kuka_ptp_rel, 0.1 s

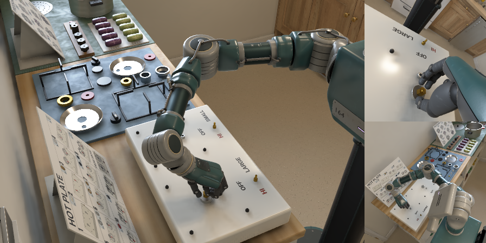R joints 90 25 -99 76 126 -97 -113, 489 -47 964, -1 0 -100, -96 29 1, 21, tips 15 29 124, 24 65 125, 6 65 125, -10 40 66, -21 39 60. Torso joints 707. Base. Camera 818 529 1767, -32 -69 -65, -90 43 -2

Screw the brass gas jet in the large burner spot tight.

PTP_REL {A1 -0.15, A2 0.67, A3 0.28, A4 0.32, A5 0.33, A6 0.96, A7 1.66}
GRIP(13.0)
SET_index({index_x 0.0, index_y -1.8, index_z 0.0})
